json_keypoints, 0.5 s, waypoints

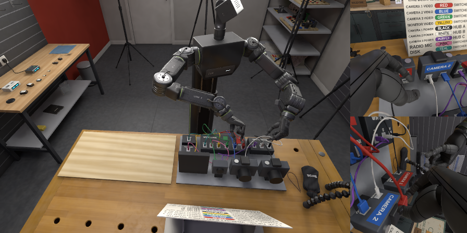R 584 -100 189, 69 -18 -70, 23 97 -2, 7, tips 13 25 104, 13 52 105, 5 38 52, -8 36 47, -18 36 43. L 618 41 199, -19 -61 -77, -97 23 5, 8, tips 12 -24 104, 13 -54 105, 6 -36 62, -8 -33 56, -18 -32 50. Base. Camera 1111 -538 925, -72 17 -68, 26 97 -4
{"right": {"points": [501.4, -78.6, 272.9, 580.8, -113.6, 188.9, 587.2, -87.2, 188.3], "thumb": [12.8, 25.2, 104.2], "index": [13.3, 52.0, 105.2], "middle": [5.4, 38.0, 52.3], "ring": [-8.4, 35.9, 46.7], "little": [-18.5, 35.5, 42.8]}, "left": {"points": [640.4, 114.2, 291.4, 604.5, 44.4, 199.5, 631.9, 38.0, 198.0], "thumb": [12.5, -24.4, 104.4], "index": [12.9, -54.3, 105.4], "middle": [5.6, -36.1, 62.4], "ring": [-8.2, -33.4, 55.6], "little": [-17.5, -32.5, 49.9]}, "base": [0.0, 0.0, 0.000]}

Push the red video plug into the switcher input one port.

{"right": {"points": [520.6, -11.6, 255.7, 601.8, -52.1, 176.6, 608.8, -33.3, 176.6], "thumb": [15.2, 44.2, 97.2], "index": [16.1, 33.4, 97.7], "middle": [5.4, 38.1, 52.3], "ring": [-8.5, 36.0, 46.4], "little": [-18.2, 35.6, 43.0]}, "left": {"points": [706.5, 116.1, 317.5, 679.4, 43.9, 224.5, 707.3, 43.5, 221.0], "thumb": [12.6, -23.6, 104.2], "index": [12.8, -54.1, 105.4], "middle": [5.6, -36.1, 62.6], "ring": [-8.2, -33.5, 54.9], "little": [-17.3, -32.4, 50.0]}}
